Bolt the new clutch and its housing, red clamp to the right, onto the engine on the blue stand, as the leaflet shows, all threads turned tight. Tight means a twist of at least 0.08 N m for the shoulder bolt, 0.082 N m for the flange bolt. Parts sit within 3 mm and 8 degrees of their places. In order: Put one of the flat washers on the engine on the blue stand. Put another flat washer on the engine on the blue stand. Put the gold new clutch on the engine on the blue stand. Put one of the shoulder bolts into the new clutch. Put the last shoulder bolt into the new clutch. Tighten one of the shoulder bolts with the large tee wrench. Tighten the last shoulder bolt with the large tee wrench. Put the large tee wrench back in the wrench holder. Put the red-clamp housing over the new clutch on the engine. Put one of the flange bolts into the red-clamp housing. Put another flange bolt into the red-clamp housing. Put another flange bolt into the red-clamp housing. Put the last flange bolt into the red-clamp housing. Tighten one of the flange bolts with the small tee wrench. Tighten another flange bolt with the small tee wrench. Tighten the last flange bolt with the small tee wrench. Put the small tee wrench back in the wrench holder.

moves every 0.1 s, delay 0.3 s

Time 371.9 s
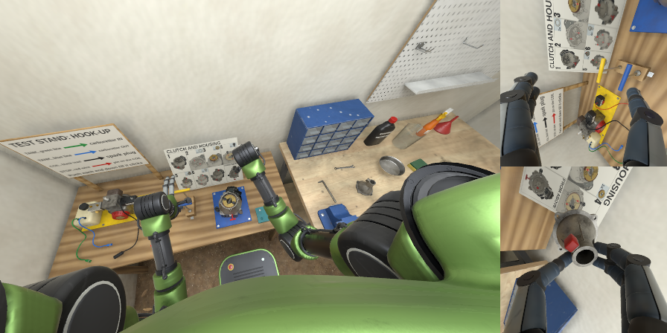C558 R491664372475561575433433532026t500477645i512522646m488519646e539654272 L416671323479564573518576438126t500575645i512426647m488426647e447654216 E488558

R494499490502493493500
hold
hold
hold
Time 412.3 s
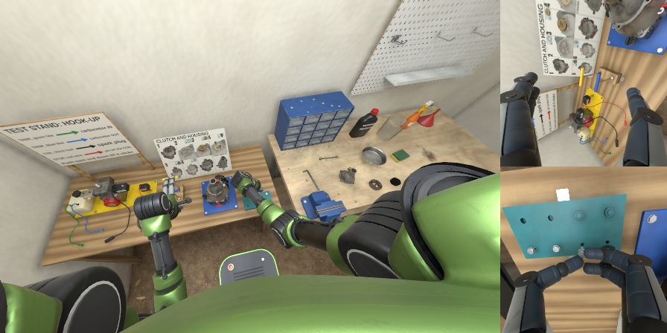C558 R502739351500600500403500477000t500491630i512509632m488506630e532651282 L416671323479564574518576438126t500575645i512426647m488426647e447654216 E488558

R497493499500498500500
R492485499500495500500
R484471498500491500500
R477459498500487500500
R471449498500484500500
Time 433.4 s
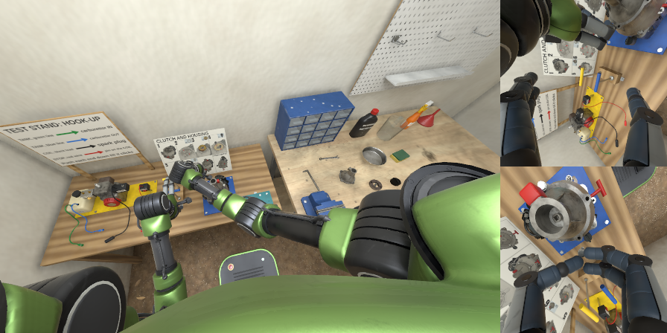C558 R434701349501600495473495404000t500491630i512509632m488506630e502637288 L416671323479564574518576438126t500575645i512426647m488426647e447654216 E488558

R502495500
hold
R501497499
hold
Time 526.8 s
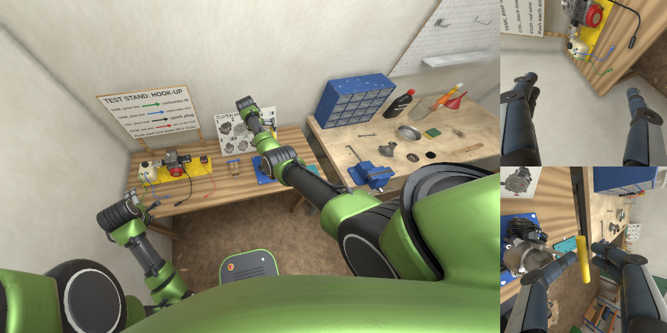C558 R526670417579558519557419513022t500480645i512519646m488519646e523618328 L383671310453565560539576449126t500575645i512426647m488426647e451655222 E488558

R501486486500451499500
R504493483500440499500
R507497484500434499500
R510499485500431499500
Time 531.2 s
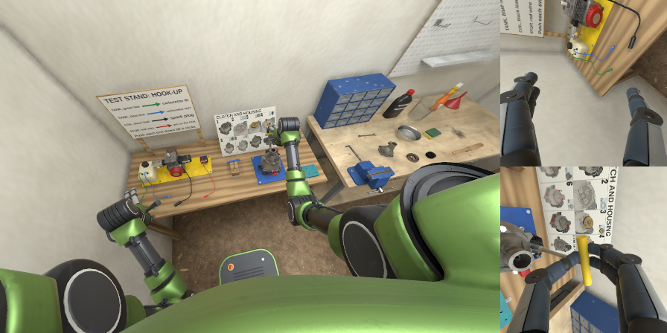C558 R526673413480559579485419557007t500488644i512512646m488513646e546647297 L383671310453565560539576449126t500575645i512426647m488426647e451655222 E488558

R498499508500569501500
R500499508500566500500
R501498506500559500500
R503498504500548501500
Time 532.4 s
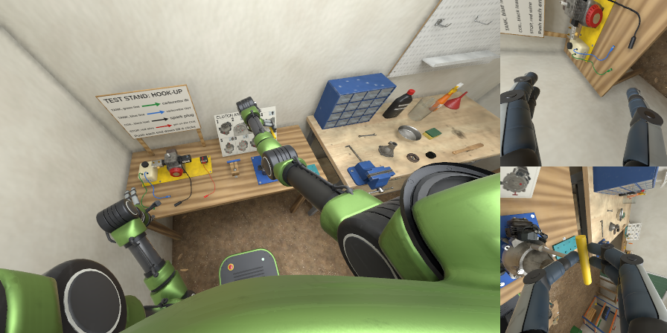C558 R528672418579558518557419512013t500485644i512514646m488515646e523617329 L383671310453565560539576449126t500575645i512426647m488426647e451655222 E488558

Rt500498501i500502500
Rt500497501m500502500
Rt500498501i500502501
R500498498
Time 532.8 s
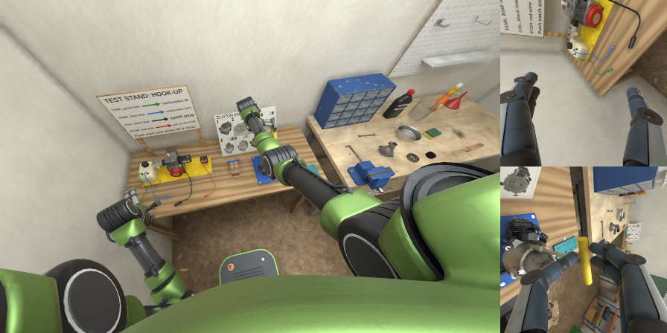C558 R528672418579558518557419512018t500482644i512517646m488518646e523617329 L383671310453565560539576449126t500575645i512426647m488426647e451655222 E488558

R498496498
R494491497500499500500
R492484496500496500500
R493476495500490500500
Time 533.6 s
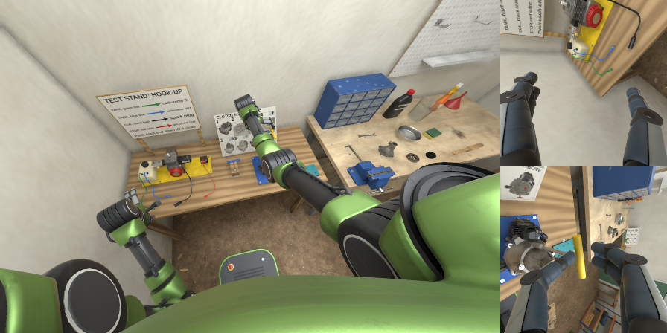C558 R525665417577558526556419518022t500480645i512519647m488519646e523622324 L383671310453565560539576449126t500575645i512426647m488426647e451655222 E488558

R507496484500434499500
R510499485500431499500
R512500487500430499500
R513500490501430499500
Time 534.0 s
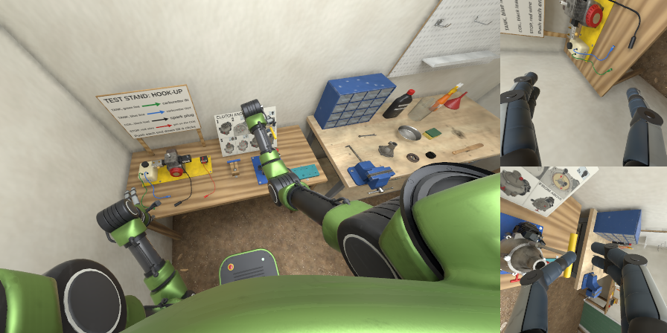C558 R525661414553559561540419544022t500480645i512519647m488519646e529636312 L383671310453565560539576449126t500575645i512426647m488426647e451655222 E488558

R514499492501430499500
R515499495501430500500
R515499497500429500500
R515499501500429500500
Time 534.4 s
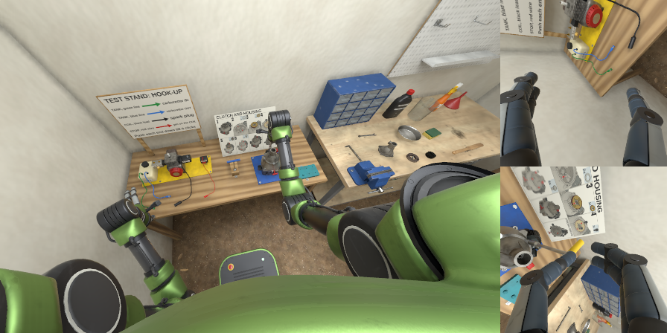C558 R527662411492559581495419558022t500480645i512519647m488519646e541646298 L383671310453565560539576449126t500575645i512426647m488426647e451655222 E488558

R515498504500430500500
R514498506501431500500
R512498507501435500500
R508498506501445500500
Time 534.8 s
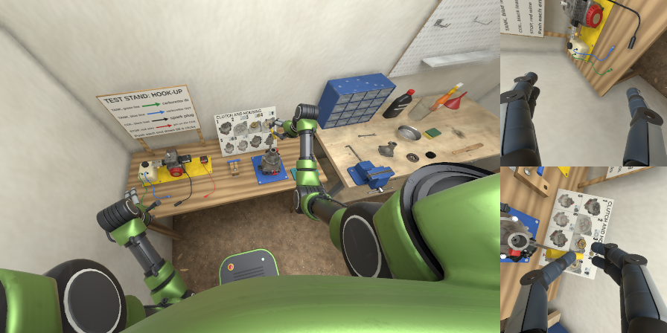C558 R530662411436559549453419536022t500480645i512519647m488519646e551643305 L383671310453565560539576449126t500575645i512426647m488426647e451655222 E488558

R505498504500459499500
R502498501500476499500
hold
hold
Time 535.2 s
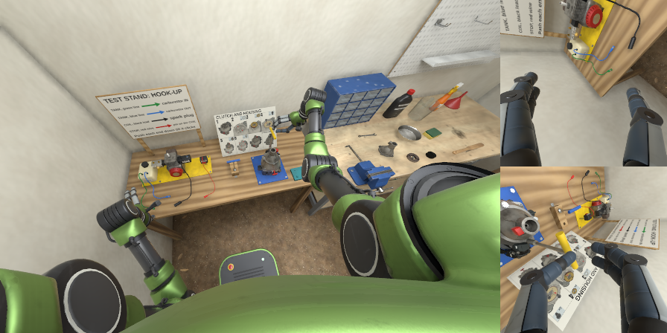C558 R533662412419558490443418493022t500480645i512519647m488519646e558621330 L383671310453565560539576449126t500575645i512426647m488426647e451655221 E488558

hold
hold
R500508499500499499500
R499516499500498499500
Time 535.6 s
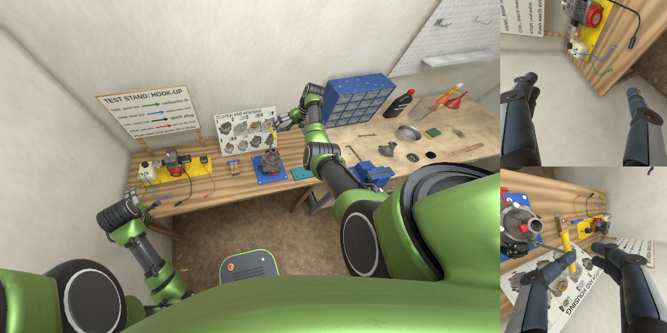C558 R534661412421558482443419487022t500480645i512519647m488519646e558617333 L383671310453565560539576449126t500575645i512426647m488426647e451655222 E488558

R498522499500497499500
R497524498500497500500t500504500i500495500m500496500
R494520497t500505500m500495500
R492515496i500494500
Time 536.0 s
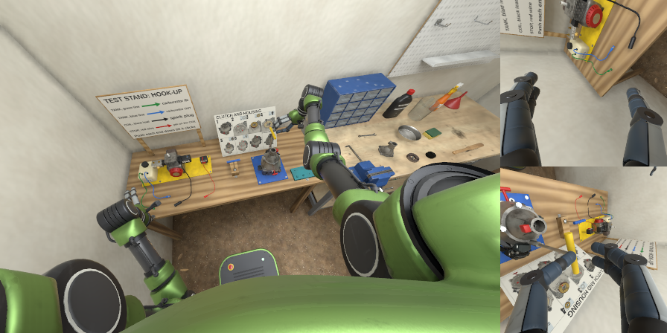C558 R534666412421559481443419486022t500480645i512519647m488519646e558616334 L383671310453565560539576449126t500575645i512426647m488426647e451655222 E488558

R493509496t500505500i500494500m500495500
Rt500505500i500494500m500495500
Rt500501500i500498499m500499500
R499500498500501499500t500509495i500490495m500491496
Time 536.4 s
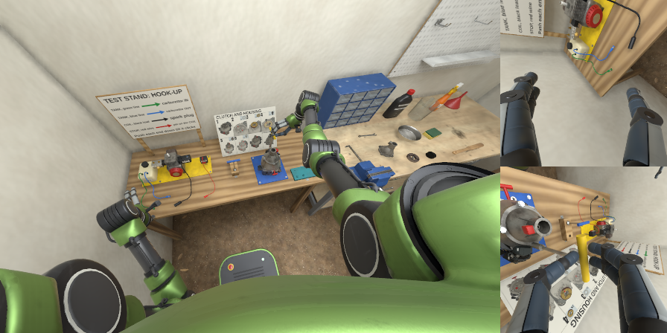C558 R532672412422559479443419485013t500485645i512514647m488515647e557615335 L383671310453565560539576449126t500575645i512426647m488426647e451655222 E488558

R499501498500507499500t500519490i500482491m500483492
R498501497500516500500t500525485i500477488m500478489
R497501495500532500500i500478489
R495501493501545500500
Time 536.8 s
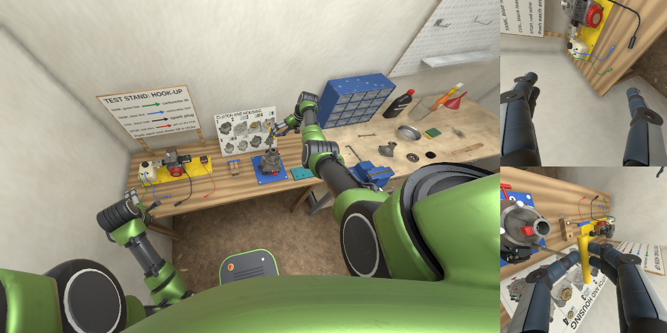C558 R531672412422559480443419486009t500487645i512513647m488514646e557615335 L383671310453565560539576449126t500575645i512426647m488426647e451655222 E488558

R493501492501556500500t500523488
R491501493500563500500
R490501495500568501500
R489501498500570501500
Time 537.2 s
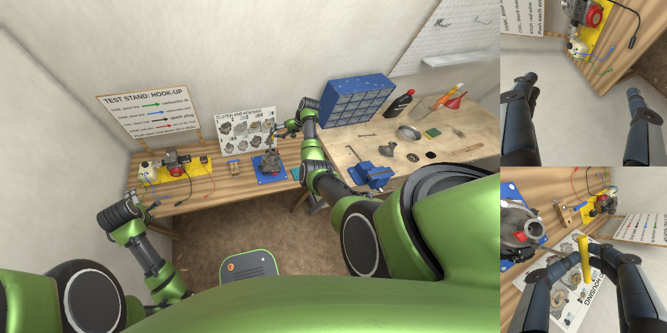C558 R530672411420559511441420507007t500489644i512513646m488513646e556628323 L383671310453565560539576449126t500575645i512426647m488426647e451655222 E488558

R490501500501571501500
R491501502501571501500
R492500504501571501500
R493500506500571501500
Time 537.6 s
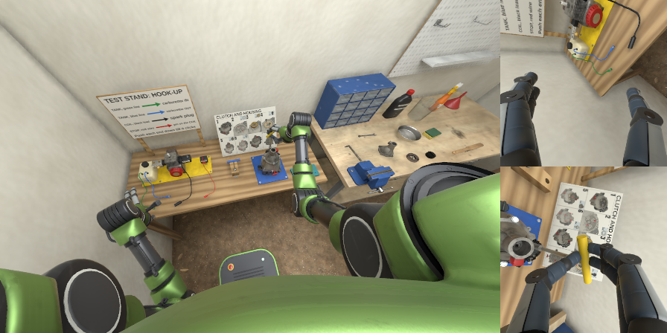C558 R527672413451559564463419546008t500489644i512513646m488513646e550644303 L383671310453565560539576449126t500575645i512426647m488426647e451655223 E488558

R495500507500571500500
R497501508500571500500
R498500507501569500500
R500500507501566500500
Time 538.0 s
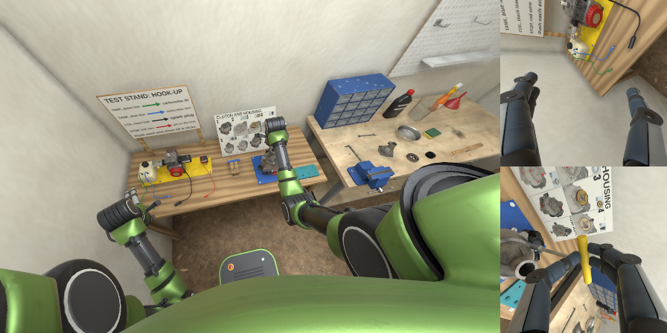C558 R526672415513559580509419558007t500489644i512513646m488513646e541647298 L383671311453565560539576449126t500575645i512426647m488426647e451655223 E488558

R502500506501559500500
R503500504500548500500
R503499502500534501500t500514493i500486494m500486494
R503499500500519501500t500502499i500497499m500497499
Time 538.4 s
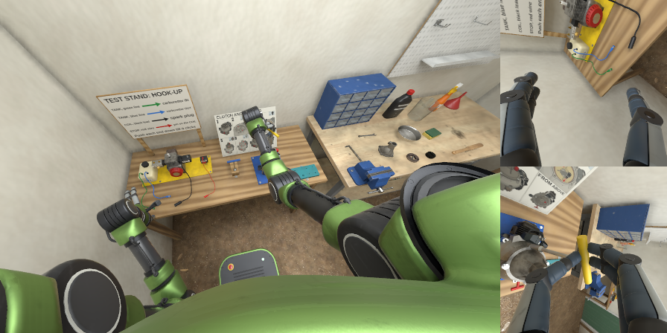C558 R527672417567558547547418533008t500489644i512513646m488513646e529635314 L383671310453565560539576449126t500575645i512426647m488426647e451655222 E488558

Rt500499500i500501500m500501500
Rt500498500i500502500m500502500
Rt500497500i500503500m500503500
Rt500497500i500503500
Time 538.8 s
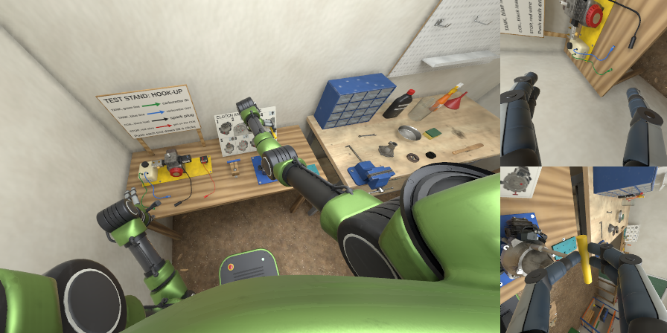C558 R528672417580557518556418513010t500487644i512514646m488515646e523617329 L383671310453565560539576449126t500575645i512426647m488426647e451655222 E488558

Rm500502500
Rt500498501i500502500
Rt500497501m500501500
Rt500497501i500501500
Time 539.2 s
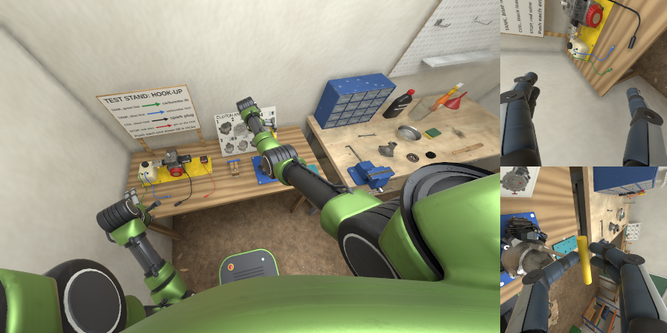C558 R528672418580558517556418513016t500484644i512517647m488517646e523617329 L383671310453565560539576449126t500575645i512426647m488426647e451655222 E488558

R500499498
R500498498
R498496498t500499500
R494491497500499500500
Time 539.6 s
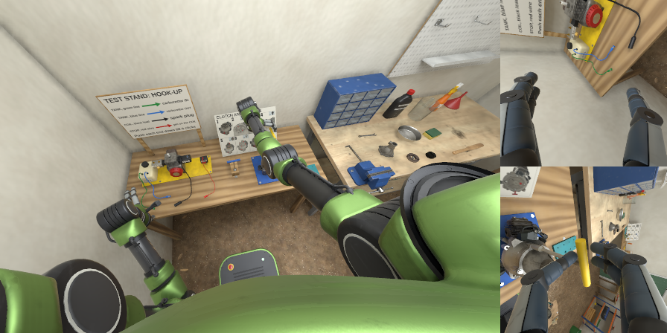C558 R528672418580558518556418513020t500481645i512518647m488518647e523617329 L383671310453565560539576449126t500575645i512426647m488426647e451655222 E488558

R492484496500496500500
R493476495500491500500
R496472493500481500500
R498476490500466500500
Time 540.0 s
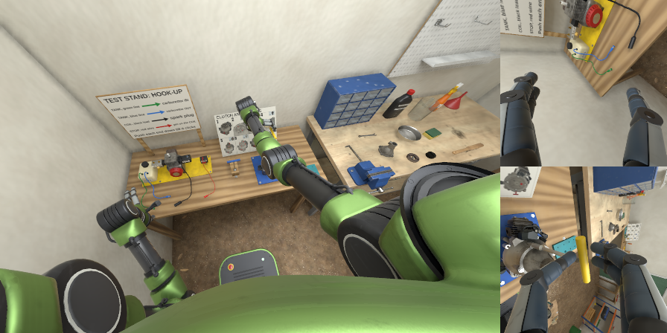C558 R526670417579558519556419514021t500480645i512518647m488518647e523618328 L383671310453565560539576449126t500575645i512426647m488426647e451655222 E488558

R501484486500452500500
R504492484500441500500
R507496484500435499500
R510499485500431499500
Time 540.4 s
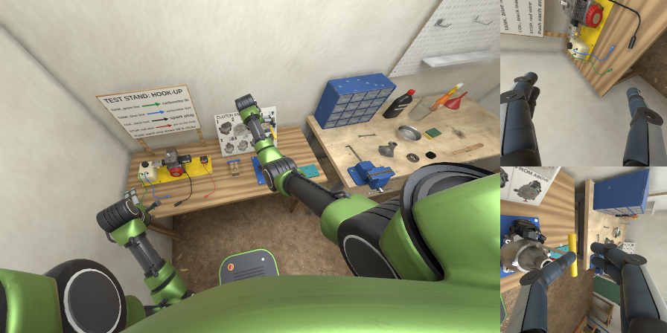C558 R525663416571558538551419528021t500480645i512519647m488518647e525626321 L383671310453565560539576449126t500575645i512426647m488426647e452655222 E488558

R512499487500430499500
R513500489500430500500
R514499492500430500500
R515499495500430500500
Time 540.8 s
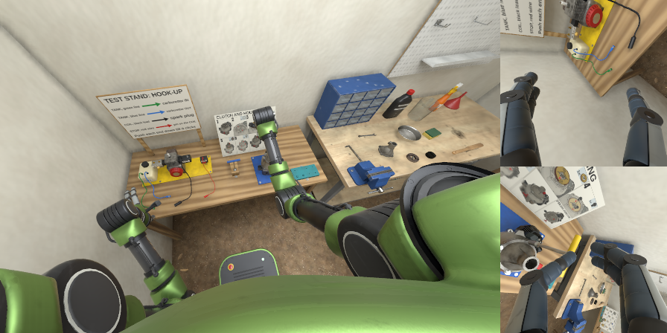C558 R526662412517559579512419558021t500480645i512519647m488518647e538645300 L383671310453565560539576449126t500575645i512426647m488426647e451655222 E488558

R515499498501429500500
R515499501500429500500
R515499504500430500500
R514498506500431500500
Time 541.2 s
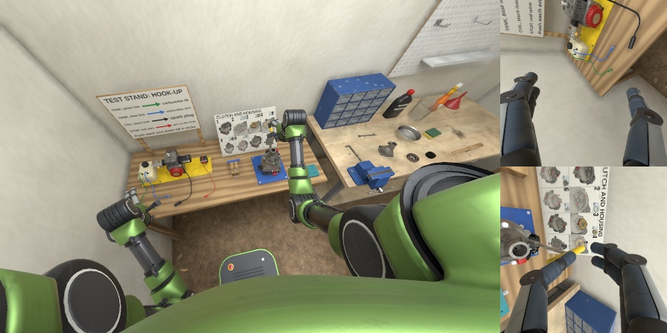C558 R529662410454559566466419549021t500480645i512519647m488518647e549645301 L383671310453565560539576449126t500575645i512426647m488426647e451655222 E488558

R511498507500435500500
R508497506500446500500
R505498504500459499500
R503498501500476499500
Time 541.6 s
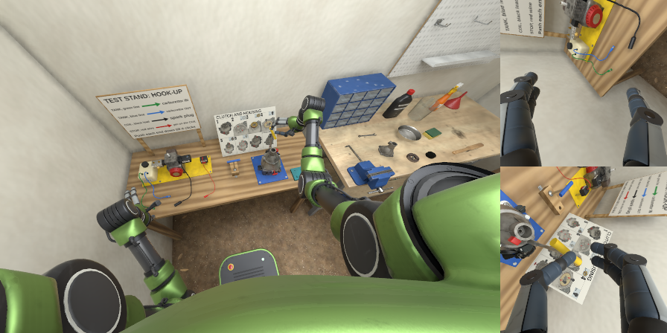C558 R532662411422559520443419515021t500480645i512519647m488518647e555636315 L383671310453565560539576449126t500575645i512426647m488426647e451655222 E488558

hold
hold
hold
hold
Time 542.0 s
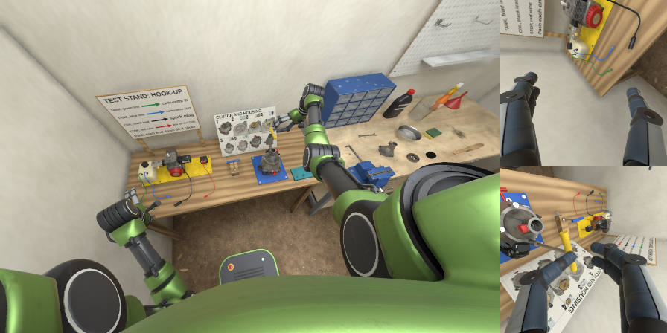C558 R534662412421559483442419488021t500480645i512519647m488518647e558617333 L383671310453565560539576449126t500575645i512426647m488426647e451655221 E488558

R499508499501499500500
R498516499501497500500
R497522499500496500500
R496523498500496500500t500503500i500496500m500496500
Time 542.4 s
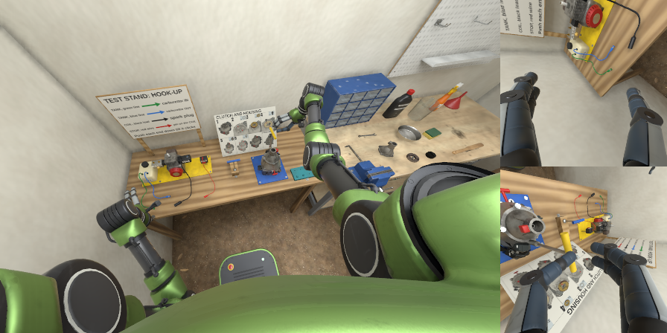C558 R534662412421559483442419487021t500480645i512519647m488518647e558617334 L383671310453565560539576449126t500575645i512426647m488426647e451655222 E488558

R494520497500497500500t500504500i500495500m500495500
R492516496t500504500i500495500
R493509497t500504500i500495500m500495500
Rt500504500i500495500m500495500
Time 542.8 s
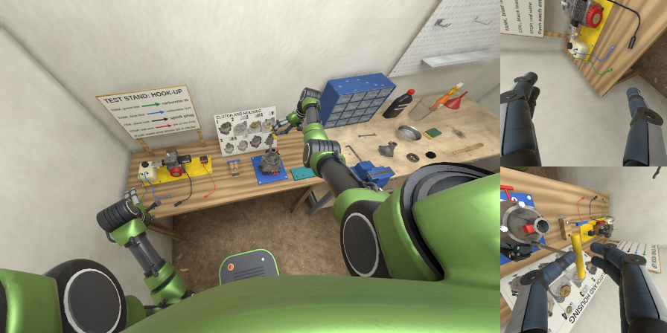C558 R533670412422559479443419485017t500482645i512516647m488516647e557614335 L383671310453565560539576449126t500575645i512426647m488426647e451655222 E488558

Rt500499500i500499500m500499500
R500500498501501500500t500509496i500492496m500492496
R499500497501508500500t500519490i500484492m500484492
R498500496500517500500t500526485i500479489m500479489
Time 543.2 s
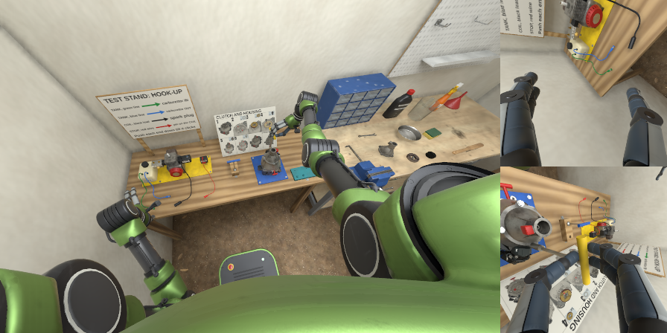C558 R531672412422559478443419484011t500485646i512513647m488513647e557614335 L383671310453565560539576449126t500575645i512426647m488426647e451655222 E488558

R496500495500532500500i500480491m500480491
R495499494500545500500t500524487
R493499493500556501500
R491499493500563501500t500523488
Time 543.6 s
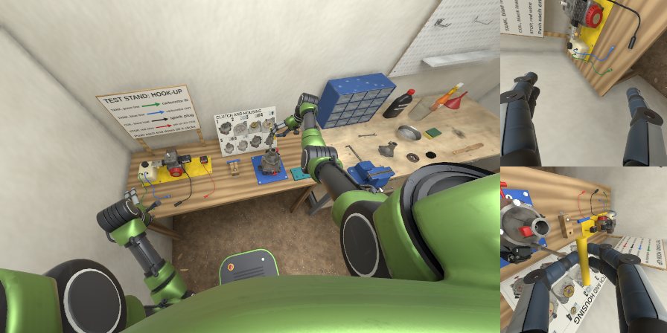C558 R530673411420559492441419494007t500487644i512511646m488512646e556623328 L383671310453565560539576449126t500575645i512426647m488426647e451655222 E488558

R489499495500567501500
R489499497501570501500
R489499500501571501500
R490499502501570501500
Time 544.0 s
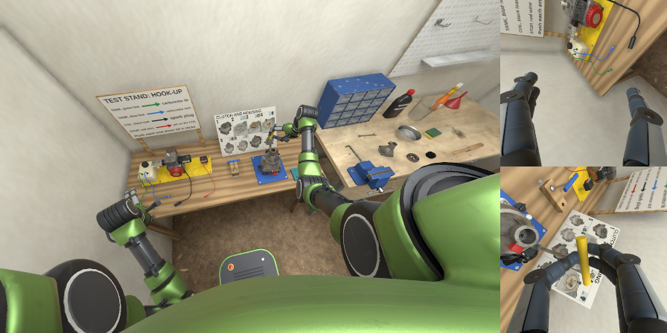C558 R528673412433559545451419533007t500487644i512511646m488512646e552642307 L383671310453565560539576449126t500575645i512426647m488426647e451655222 E488558

R492499504500570501500
R494499506500570501500
R495499507501571501500
R496499508501571501500
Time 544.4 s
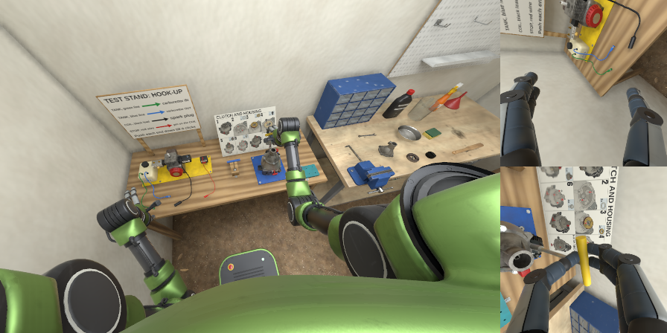C558 R526673413480558579485419556007t500487644i512511646m488512646e546647297 L383671310453565560539576449126t500575645i512426647m488426647e451655222 E488558

R498499508501569500500
R500499508500566501500
R502499506500559501500
R503498504500549501500
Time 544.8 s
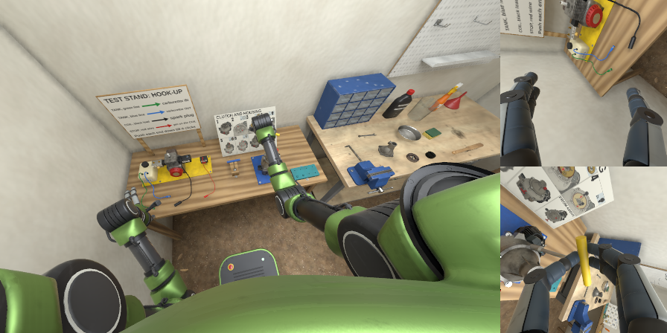C558 R526673416544558569531419549007t500487643i512511646m488512646e535643304 L383671310453565560539576449126t500575645i512426647m488426647e451655222 E488558

R503498501500535501500t500514494i500488495m500487495
R502498499500520501500t500503499i500498499m500498499
Rt500499500i500501500m500501500
Rt500498500i500503500m500502500
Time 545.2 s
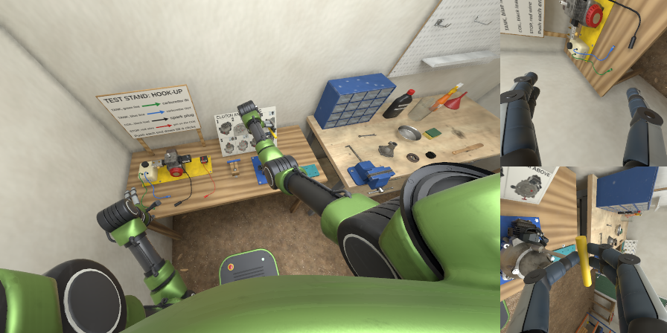C558 R527673418577558527555418519007t500487644i512511646m488512646e525625323 L383671310453565560539576449126t500575645i512426647m488426647e451655222 E488558

Rt500497500i500503500m500503500
R501499499
Rt500499499
Rt500499500i500503500m500503500
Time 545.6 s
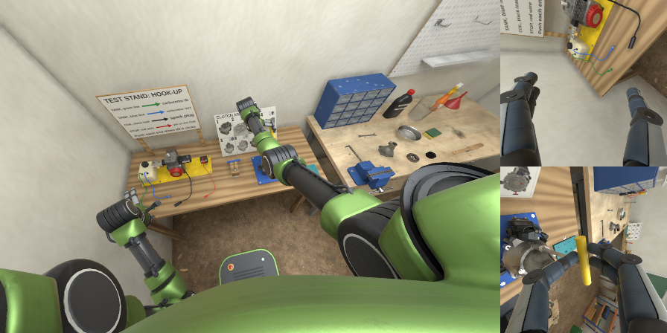C558 R527673417579558517557419512013t500484644i512513646m488514646e523617329 L383671310453565560539576449126t500575645i512426647m488426647e451655222 E488558

Rt500498501i500503500
Ri500503500
Rt500498501
R500498498m500501500
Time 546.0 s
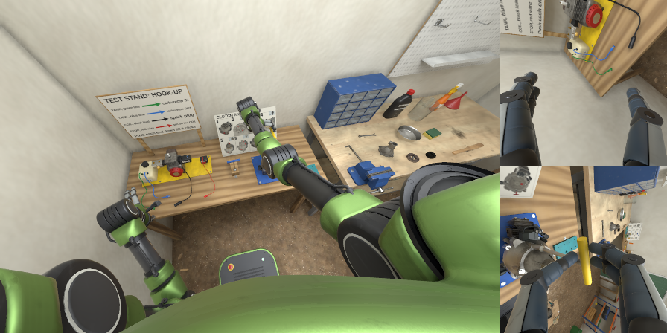C558 R528673418579558517557419512017t500483644i512516646m488517646e523617329 L383671310453565560539576449126t500575645i512426647m488426647e451655222 E488558

R498496498
R495491497501499500500
R492484496501496500500
R493476495500490500500
R495472493500481500500
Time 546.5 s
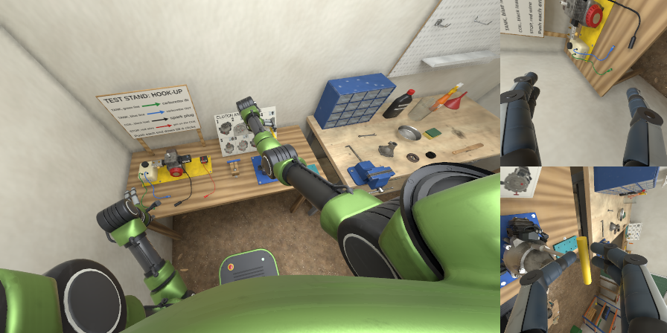C558 R527672418579558518557419512021t500480645i512518646m488519646e523617329 L383671310453565560539576449126t500575645i512426647m488426647e451655222 E488558

R499476490500467499500
R501484486500453499500
R504492484500441499500
R507496484500434499500
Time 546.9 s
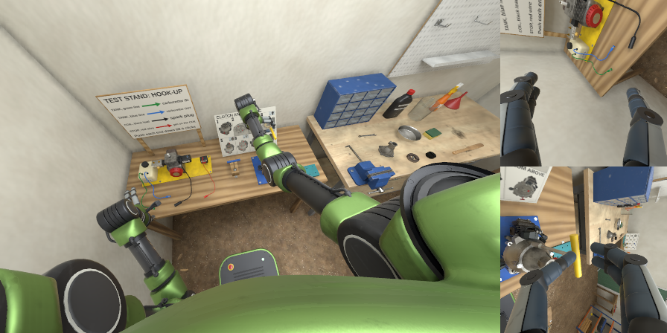C558 R525665416576559529555419520021t500480645i512518646m488519646e523622324 L383671310453565560539576449126t500575645i512426647m488426647e451655222 E488558

R510499485500431499500
R512499487500430499500
R513500489500430499500
R514499492501430499500
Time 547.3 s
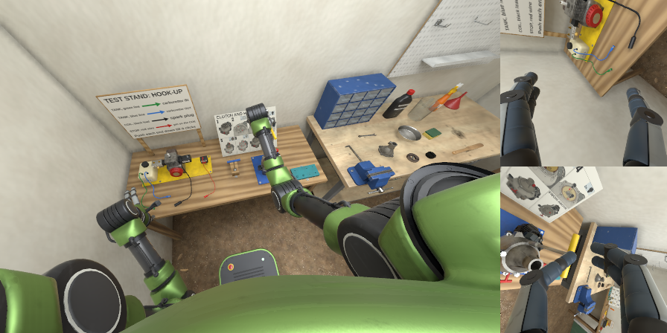C558 R525662413540559570530419551021t500480645i512518646m488519646e532640307 L383671310453565560539576449126t500575645i512426647m488426647e451655222 E488558

R514499495501430500500
R515499498500429500500
R515499501500429500500
R515498504500429500500
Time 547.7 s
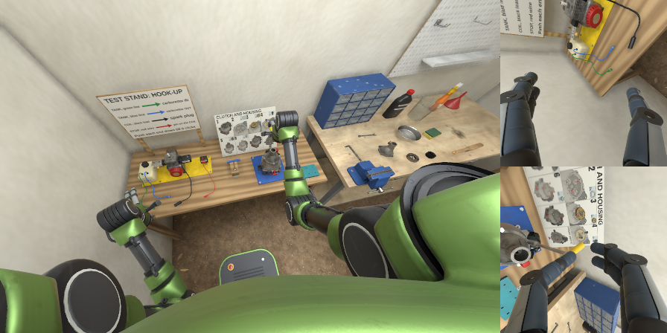C558 R527662411477559578483419556021t500480645i512518646m488519646e544647297 L383671310453565560539576449126t500575645i512426647m488426647e451655222 E488558

R514498506500431500500
R512498507501435500500
R508498506501446500500
R505498504500459499500
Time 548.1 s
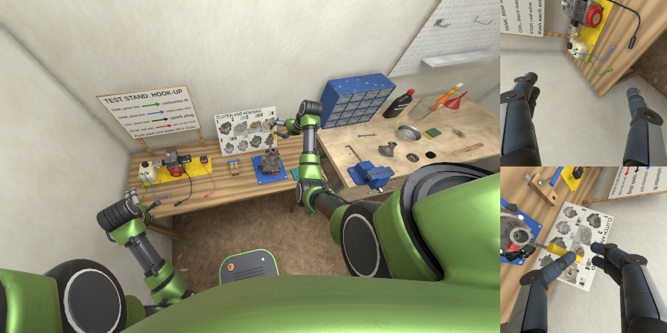C558 R531662411424559528445419520021t500480645i512518646m488519646e555636316 L383671310453565560539576449126t500575645i512426647m488426647e451655222 E488558

R502498501500476499500
hold
hold
hold
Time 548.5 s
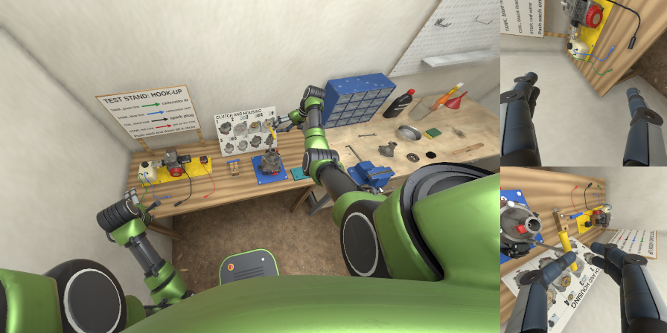C558 R534662412420558485443419489021t500480645i512518646m488519646e558618332 L383671310453565560539576449126t500575645i512426647m488426647e451655221 E488558

hold
R500508499500499499500
R500515499500498499500
R499522498500497499500
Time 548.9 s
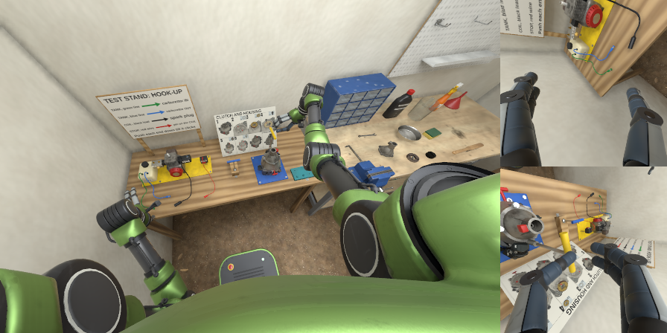C558 R534662412421558483443419487021t500480645i512518646m488519646e558617333 L383671310453565560539576449126t500575645i512426647m488426647e451655222 E488558

R497524498500497500500t500503500i500497500m500496500
R494521497500497500500t500504500i500496500
R492515497m500496500
R493508497t500504500i500496500m500496500
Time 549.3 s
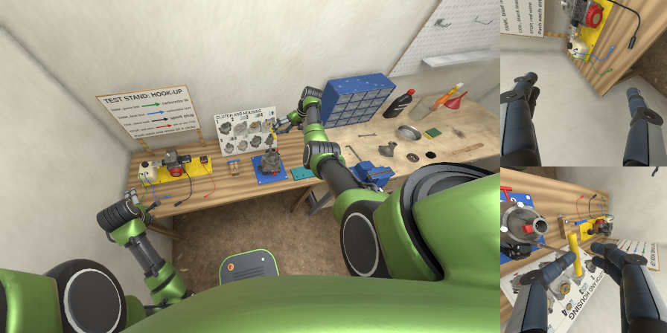C558 R534667412422559481443419486021t500480645i512518646m488519646e558616334 L383671310453565560539576449126t500575645i512426647m488426647e451655222 E488558

R496504497t500504500i500496500m500496500
Rt500504500i500496500m500496500
R499500498501502500500t500503499i500497499m500497499
R499500498500508500500t500513494i500488495m500488495
